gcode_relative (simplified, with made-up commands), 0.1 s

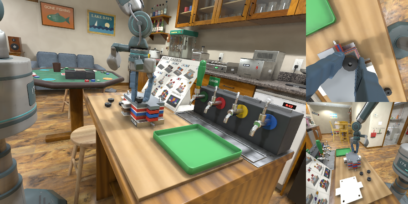R 498 -313 120, 1 1 -100, -73 69 0, 28. Camera 228 -828 295, 53 79 -30, 84 -53 10

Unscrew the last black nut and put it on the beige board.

G91 G1 X-0.3 Y-2.6 Z1.0 A0.0 B0.2 C12.5 S1.5
